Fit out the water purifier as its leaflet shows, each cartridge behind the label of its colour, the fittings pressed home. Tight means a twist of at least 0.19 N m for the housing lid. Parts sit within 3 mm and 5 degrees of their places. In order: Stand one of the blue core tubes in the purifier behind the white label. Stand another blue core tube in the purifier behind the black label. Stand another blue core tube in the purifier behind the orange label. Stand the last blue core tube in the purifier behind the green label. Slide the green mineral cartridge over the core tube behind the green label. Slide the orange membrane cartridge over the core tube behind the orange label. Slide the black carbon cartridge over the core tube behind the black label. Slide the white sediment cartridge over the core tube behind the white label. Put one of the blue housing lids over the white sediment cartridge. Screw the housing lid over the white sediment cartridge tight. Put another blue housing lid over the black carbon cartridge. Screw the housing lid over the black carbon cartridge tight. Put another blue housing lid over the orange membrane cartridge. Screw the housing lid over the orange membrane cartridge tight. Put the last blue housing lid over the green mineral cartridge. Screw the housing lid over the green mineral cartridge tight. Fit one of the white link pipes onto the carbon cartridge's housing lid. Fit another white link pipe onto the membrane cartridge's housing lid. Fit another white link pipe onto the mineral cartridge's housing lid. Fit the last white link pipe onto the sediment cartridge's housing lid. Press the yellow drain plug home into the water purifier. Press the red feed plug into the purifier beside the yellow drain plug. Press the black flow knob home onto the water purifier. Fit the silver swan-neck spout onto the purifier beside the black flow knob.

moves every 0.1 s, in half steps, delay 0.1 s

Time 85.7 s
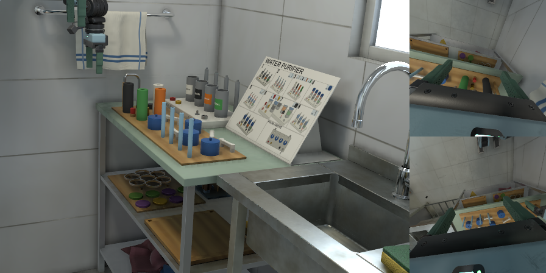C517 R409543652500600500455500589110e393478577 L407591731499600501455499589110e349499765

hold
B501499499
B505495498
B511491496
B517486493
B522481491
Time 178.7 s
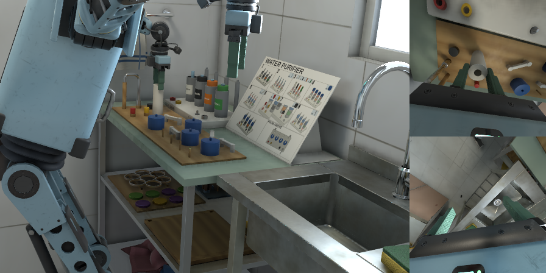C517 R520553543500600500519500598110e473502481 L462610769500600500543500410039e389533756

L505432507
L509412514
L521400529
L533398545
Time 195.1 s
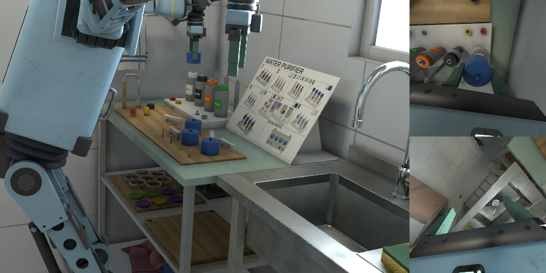C517 R520553547500600500519500598110e473502486 L494588810500600499481501598058e436534760

L499518503
L500508500
L500504500
hold
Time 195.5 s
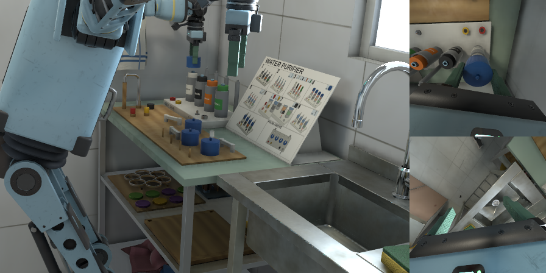C517 R520553547500600500519500598110e473502486 L494591810500600500481500598058e436535760

hold
hold
L501514497504496501500
L501526496511492500500
L501534496514488503500
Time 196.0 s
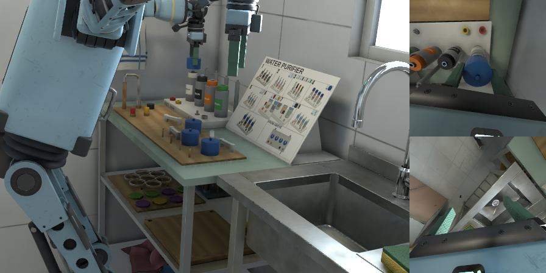C517 R520553547500600500519500598110e473502486 L495594810499600504479496598058e434536760

L502534493512488504500
L502528495507492502500
L500522500
L500514500
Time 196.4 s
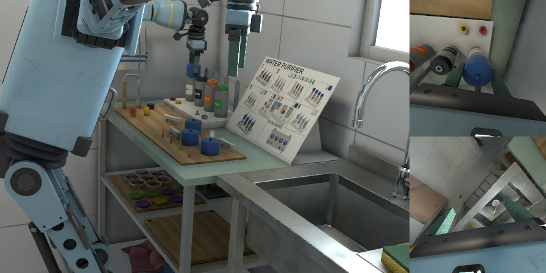C517 R520553547500600500519500598110e473502486 L495600809497600509473490596058e432538761

L500508500
L499504503
L499504504
L499504504
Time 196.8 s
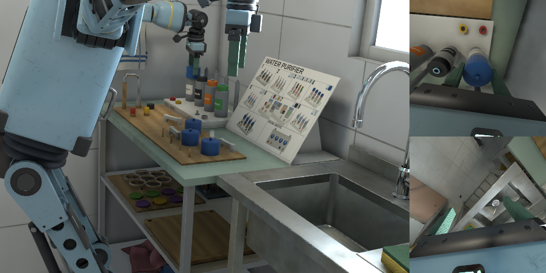C517 R520553547500600500519500598110e473502486 L494601810498600509473491596058e432538760

L499504504
L499504504497500499500
L499506504492500496500
L501506502490500497500
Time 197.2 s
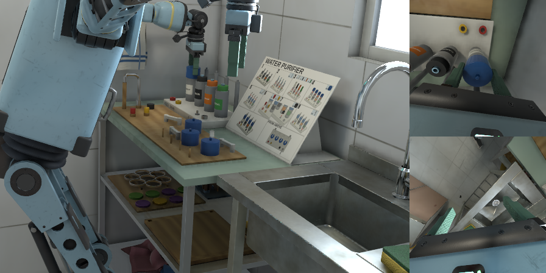C517 R520553547500600500519500598110e473502486 L494602810499600506473494596058e434539760

L500506500492500496500
hold
hold
hold
L502504499498546501500
